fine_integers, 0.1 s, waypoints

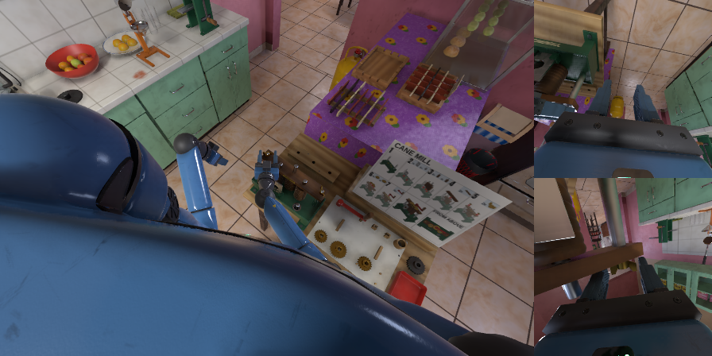R 522 218 1022, 92 36 -18, -37 93 0, 53. L 421 396 1014, 41 -11 -90, 26 97 0, 41. Base. Camera 88 26 1731, 41 19 -89, 41 -91 0
52244,21827,102167,-3283,17281,2708,5336,42087,39591,101404,3489,26795,-844,4075,0,0,0

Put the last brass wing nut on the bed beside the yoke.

52260,21883,102201,-3271,17251,2659,5039,42072,39590,101413,3542,26682,-773,4075,3,-4,0
